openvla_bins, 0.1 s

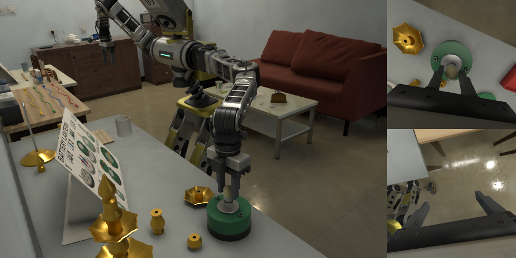R -491 -391 1786, 6 91 41, -60 -29 74, 110. L 94 168 826, 5 92 40, 67 26 -69, 37. Base. Camera 614, -6 -91 -41

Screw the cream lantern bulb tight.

128 128 128 128 128 128 255 128 128 128 128 127 128 0 128 128 128
